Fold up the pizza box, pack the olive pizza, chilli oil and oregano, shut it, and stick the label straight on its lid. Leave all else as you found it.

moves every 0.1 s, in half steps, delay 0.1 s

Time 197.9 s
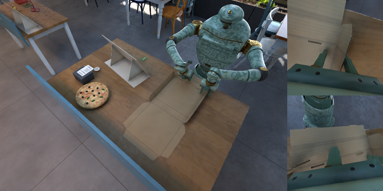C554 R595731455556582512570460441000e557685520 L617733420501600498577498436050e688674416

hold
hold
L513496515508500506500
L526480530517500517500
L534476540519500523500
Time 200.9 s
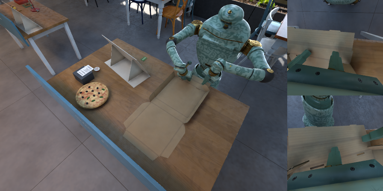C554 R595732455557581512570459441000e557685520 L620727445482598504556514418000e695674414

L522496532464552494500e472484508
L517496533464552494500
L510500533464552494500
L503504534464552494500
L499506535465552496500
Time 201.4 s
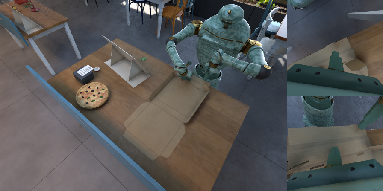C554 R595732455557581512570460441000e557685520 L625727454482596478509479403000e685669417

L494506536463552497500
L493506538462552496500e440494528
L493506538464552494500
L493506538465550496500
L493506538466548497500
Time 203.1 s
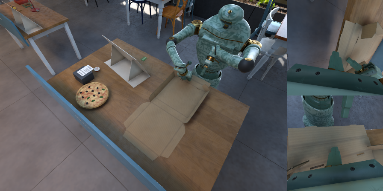C554 R595732455557581512570460441000e557685520 L623729469461580454449440439000e665666428

L490550485
L482536476e514550486
L478508471
L483478480
L484456482
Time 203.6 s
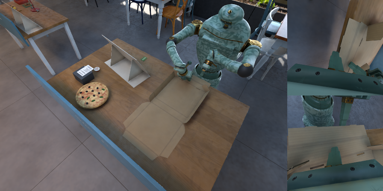C554 R594732455557581512570460441000e557685520 L619734464462580454449440438000e668674425

L479450478
L474454470
L466466460
L462480456
L463496453e517530489
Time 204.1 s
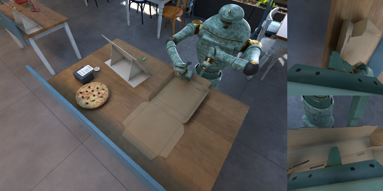C554 R594732455557582511570460441000e557685520 L613724457461580454449440439000e673669422

L465508456
L478512471
hold
hold
L502502499
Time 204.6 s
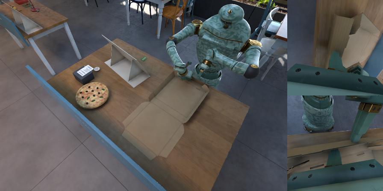C554 R594732455557581511570459441000e557685520 L608725451461579454449439439000e675674421

R500514503 L514496517
R500506503 L530490535
R500490503 L536498545
R494472500501500507500 L536506548
R466456484495504528500 L528498539
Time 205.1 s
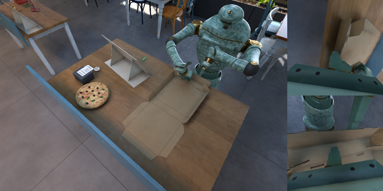C554 R594729454555583512571461441000e557682520 L615724460461579454449439439000e671667424

R433450470492508549500 L518486527
R420454468493508553500 L509484516
R420464474494506545540 L502486509502500499532
R423476481496504535540 L498490501
R424482488496504527540 L495492497
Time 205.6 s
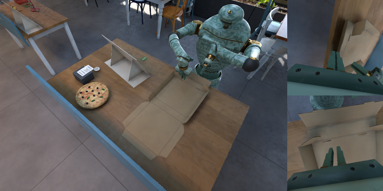C554 R576718448521598505577487438027e559669517 L617721464461580454449440439018e669662426

R427486491498504523540 L493494495
R427488491500502521540 L493494495502500499500
R428488490498502523528 L495492494e505508496
R433494492500502521500 L494496492
R462528493499500514500 L488512489
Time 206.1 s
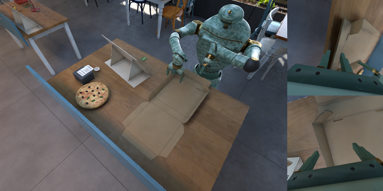C554 R556715445500600504577502436108e562666515 L616719462462581455448441438032e671663425

R494564492 L486528483500500500500
R505574493 L486532480
R509562495 L487530482
R510548497 L488526486
R507536496 L491520489
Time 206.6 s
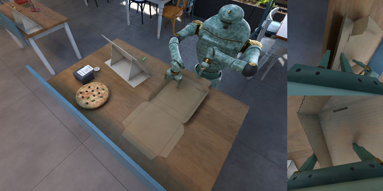C554 R554731443496600504577505436108e563675513 L611727457462581455448441438032e672672423

R505522496 L496512495
hold
hold
L500500497
hold
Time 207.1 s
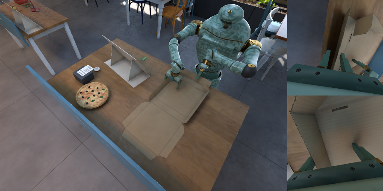C554 R554732443497600502577503436106e562676513 L611729457462581455448441438032e672674423

R503514500
hold
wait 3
L499498498
hold
hold
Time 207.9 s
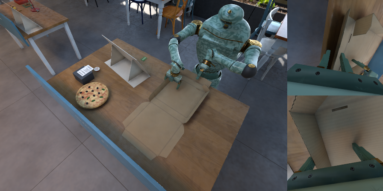C554 R554732443497600501577503436106e562676514 L611728457462581455448441438032e672674422

L500500500
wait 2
L499498498502500499468
L499496498503500497500
L500496497505500496500
L500496497506500495500
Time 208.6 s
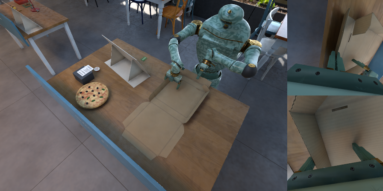C554 R554732443497600501577503436107e562676514 L610728457463582456447443437002e672673422

L498492494512500490500
L495484491521498482500e512500492
L494480490524498479500
L491478489524498479500
L490478488524498482500
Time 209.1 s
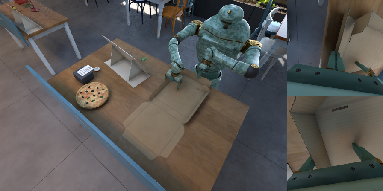C554 R555732442498600501577503436107e562676514 L609724455479594474439466428002e675673421

L490478488524498482500
L487478485524498482500
L486478483523500483500
L483478480523498483500
L481478477523498483500
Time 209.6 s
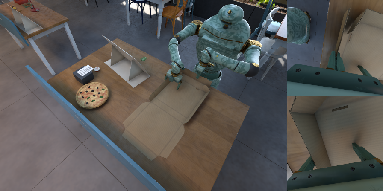C554 R555733442498600501577503436107e562676514 L607719452497600495436494424002e673671422

L477478473523498483500
L477480473521498485500
L483488483512498492500
L491494492503498500500
hold
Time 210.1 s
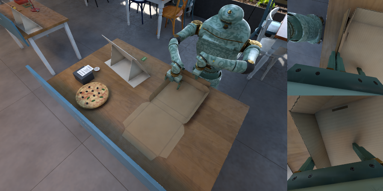C554 R555733442498600501577502436107e562676513 L602715446512598513436518425002e667668426

R500514503505500503500
hold
hold
L500496503498498504524
L502496506497498505500
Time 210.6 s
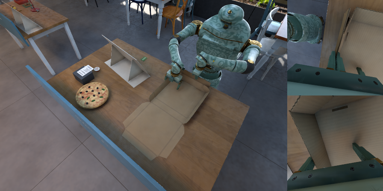C554 R555733442498600501577502436107e562676513 L602715446511599513436517425007e667668426

L506494508495498504500
L512494511494498505500
L527486522485500513500
L544474533477500519500
L554470536477492522500
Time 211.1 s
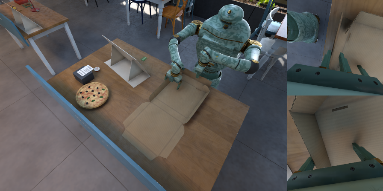C554 R555733442498600501577502436107e562676513 L607712451503600503436504423026e671666424

R497514503505496503500 L553476531480482522507e550468484
R496514498505488503500 L544492515490462519500e545482485
R493514495505482503500 L534506497504444517506
R492514494505480503500 L528516487511434517500
R494512492507480505500 L527518485511430517506
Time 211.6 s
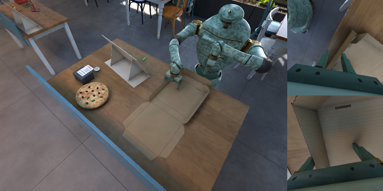C554 R554733441499600501583502445107e564677512 L620709455484598491474487404039e688659418

R494512492505480506500 L527518485511432517500
R494512492504480505500 L527518485513432518506
R494514492505480503500 L527518482513432518500
R492512491505480503500 L527516482513432518506
R492512491504480505500 L527516482513432518500e542508493
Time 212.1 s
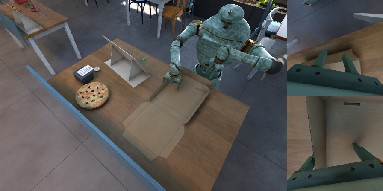C554 R552733439498600502592502462108e569678508 L628714450474596489540500408057e701659416

R492512491504480505500 L525518484511434517513
R492512491504482505500 L517524480508452512500
R492512491503482503500 L509530477501474510522
R492512488503480503500 L495538470490506503500
R494510490502482506500 L484542469483530496500
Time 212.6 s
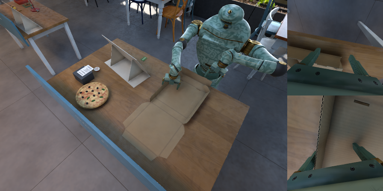C554 R551733436499600502597501478108e574678504 L631720445469594483569509428092e707662414

R496510493502490506500 L487528479489524496500
hold
R498510501502498506500
hold
hold
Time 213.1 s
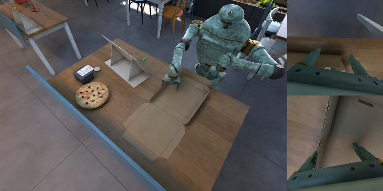C554 R550733435498600502599502484108e578678501 L629725442468593481559503419092e707667413

R500510500 L488502476497514497500
R503510500504498505495 L474504454496526493506
L471504454498530494500
L470500462499530496504
L467500470501524502500
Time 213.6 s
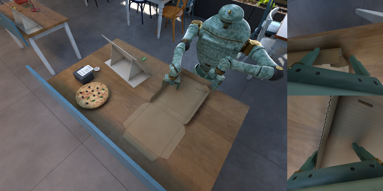C554 R551733435499600502599502484106e579678501 L624725434468594486542500409103e708670413

L463500479504514507478
R503510500502498506500 L468498480505494512500
L472496479506476516472
L477498483507472518500
L481498487507474518495
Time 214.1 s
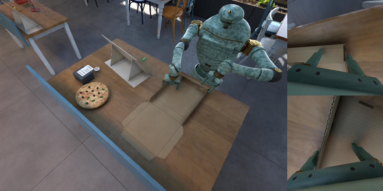C554 R550733435498600502598503483102e577678502 L617724429460591491542509410075e708674413

L485498489513480521500
L488498492518488524500
R504512499 L489500491518484524500
L491500489517478520496
L491500487517474517500
